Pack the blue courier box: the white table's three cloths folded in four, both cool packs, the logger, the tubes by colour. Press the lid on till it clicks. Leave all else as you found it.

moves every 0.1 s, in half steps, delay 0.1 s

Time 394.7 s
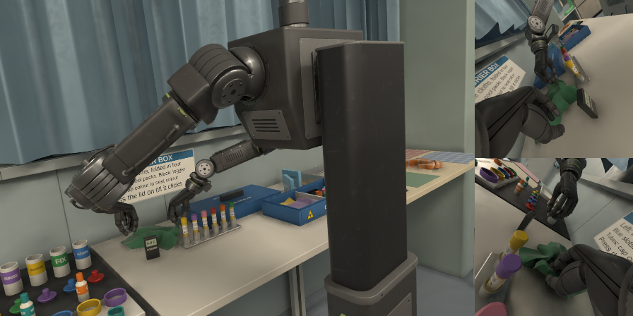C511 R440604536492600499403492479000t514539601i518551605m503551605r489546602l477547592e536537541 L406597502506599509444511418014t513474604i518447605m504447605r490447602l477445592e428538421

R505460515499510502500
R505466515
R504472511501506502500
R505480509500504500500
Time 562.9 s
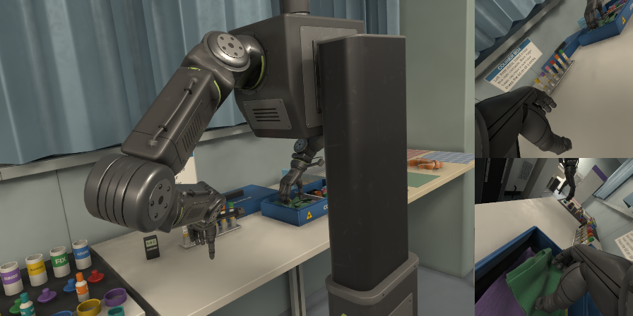C511 R543606561500600500421500439060t513503605i518576606m503576605r489576602l478575592e611516548 L471598461496599513527514405056t513495605i518426605m503426605r489426603l477424591e460531364

R529512464
R520518475
R512520484
R508516491
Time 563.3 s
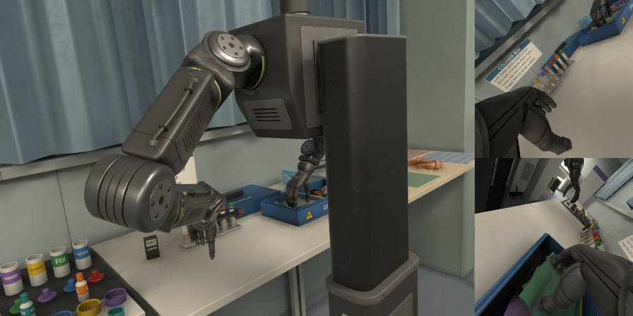C511 R548608556500600500421500439060t513503605i518576606m503576605r489576602l478574592e613516546 L471598460496599513527514405056t513495605i518426605m503426605r489426603l477424591e460531364

R503510495
hold
hold
hold
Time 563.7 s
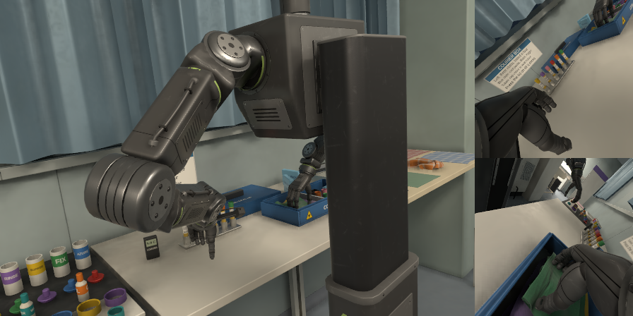C511 R548609555500600500421500439060t512503605i518576606m503576605r489576602l478574592e613516546 L471598460496599513527514405056t513495605i518426605m503426605r489426603l477424591e460531364

hold
R502492499
R502482499r500499500l499502499
R502466499500502500500t500501500i500499500l499503499
R501454502m500499500l499502499
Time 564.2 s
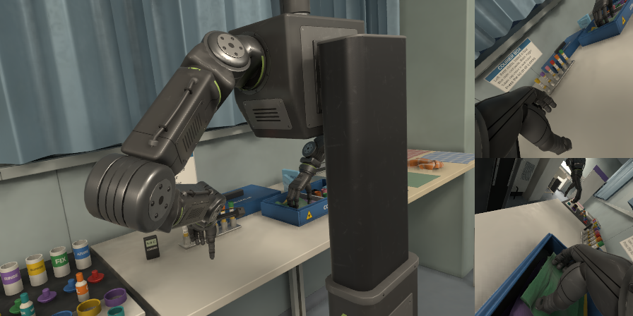C511 R548607555500600500421500439060t512503605i518575606m503576605r489575602l478574592e614515546 L471598461496599513527514405056t513495605i518426605m503426605r489426603l477424591e460531364

R501444504500506500500t500506500i500498500m500498500r500495500l499498500
R500438506501508502500t501512500i500495500m500497500l499497500
R499434511501512502500t500499500i500499500m500499500r500501500l499502499
R498434513499516502500t500496500r500503500l499506498
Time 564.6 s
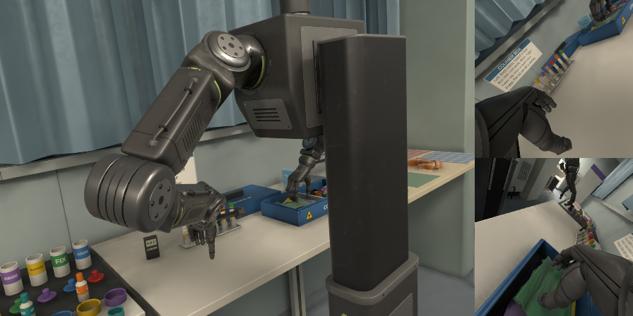C511 R548598557500600500419500442049t513510605i518572606m503573605r489572602l477570593e617509546 L471598461496599513527514405056t513495605i518426605m503426605r489426603l477424591e460531364

R497436518497518503500l500506498
R496442520497520505500l499505499
R496452520497520505500
R496464514497516503500
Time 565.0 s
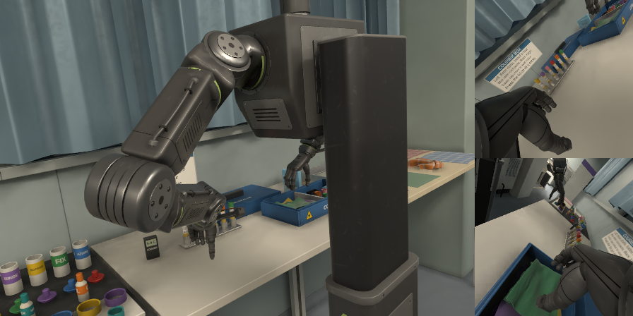C511 R548589560498600499413497451055t513505605i518573606m503573605r489574602l477575592e620503546 L471598461496599513527514405056t513495605i518426605m503426605r489426603l477424591e460531364

R497478509499510502500l500501500
hold
hold
hold
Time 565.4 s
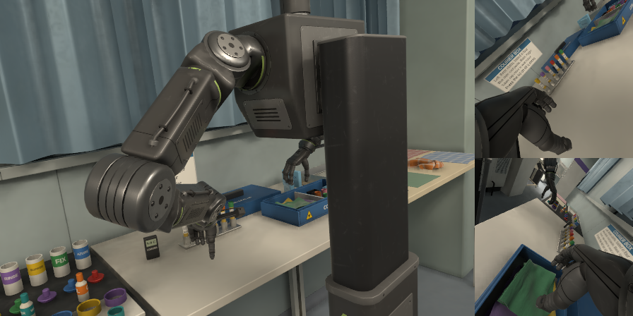C511 R547587561497600498411496454056t513505605i518573606m503573605r489574602l477575592e621502545 L471598461496599513527514405056t513495605i518426605m503426605r489426603l477424591e460531364

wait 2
L499500498 B500499500
L496500495 B500498500
L493500492 B500496500
L488498489 B500494500
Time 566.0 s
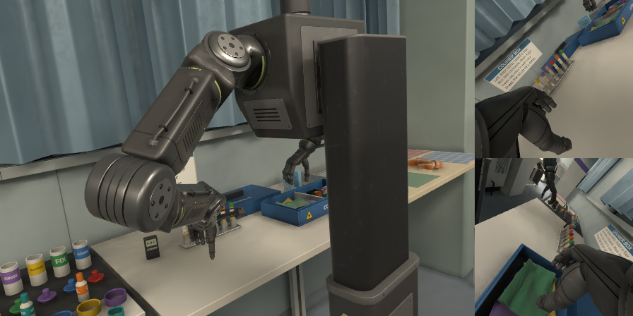C511 R548587562497600498411496454056t513505605i518573606m503573605r489574602l477575592e621502546 L471598461496599513527514405056t513495605i518426605m503426605r489426603l477424591e460531365

L486498488 B500492500
L483498484 B500490500
L482500482 B500489500
L477500478 B500488500
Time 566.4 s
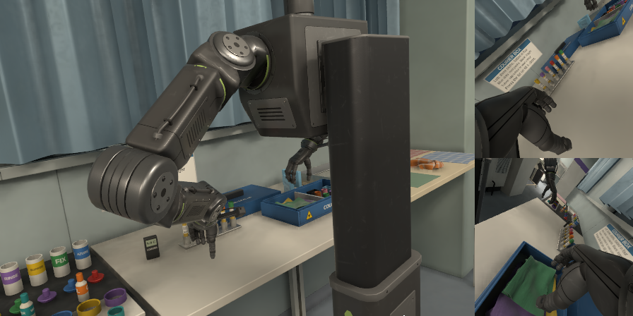C511 R551587564497600498411496454056t513505605i518573606m503573605r489574602l477575592e624502549 L471598461496599514527514405056t513495605i518426605m503426605r489426603l477424591e461528366

L474500477 B500487500
L471500473 B500485500
L470500471 B500484500
L468500472 B500484500
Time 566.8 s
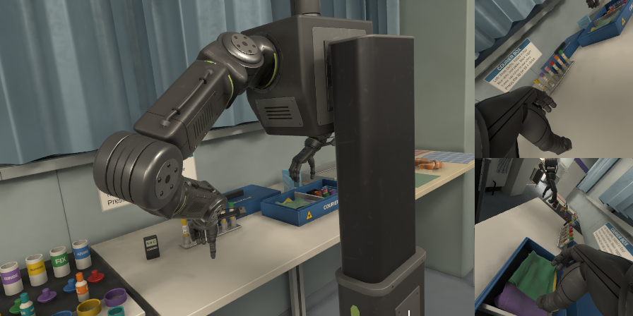C511 R555587568497600498411496454056t513505605i518573606m503573605r489574602l477575592e629502553 L471598461496599514527514405056t513495605i518426605m503426605r489426603l477424591e463523368

L468500470 B500484500
L467500468 B500483500
L467500468 B500483500
L468498470 B500483500
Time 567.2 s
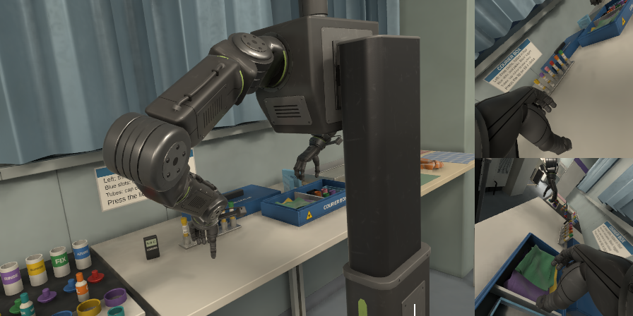C511 R561587573497600498411496454056t513505605i518573606m503573605r489574602l477575592e634502557 L472598461496599514527514405056t513495605i518426605m503426605r489426603l477424591e467517371

L468500470 B500484500
L468500470 B500484500
L468500470 B500485500
L468500472 B500486500
